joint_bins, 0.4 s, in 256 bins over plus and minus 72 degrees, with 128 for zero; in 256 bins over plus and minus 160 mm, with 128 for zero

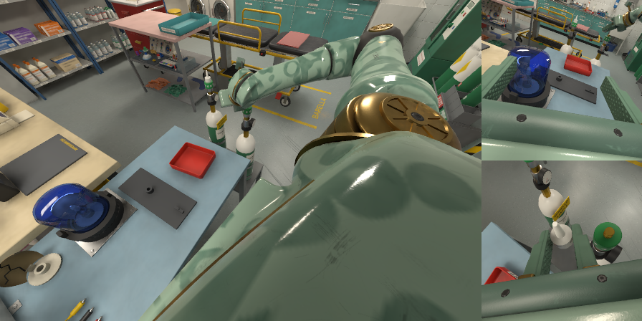R joints 102 83 -115 130 54 -89 -58, 448 -449 209, 63 -42 -66, -56 -83 0, 27. L joints -2 50 5 108 149 -66 124, 425 266 239, 41 -91 -7, -91 -41 4, 110. Torso joints 406. Base. Camera 89 -57 572, 36 -45 -82, -78 -63 0

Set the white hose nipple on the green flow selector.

127 132 128 128 125 131 126 43 128 128 128 128 128 128 128 255 128 128 128 128
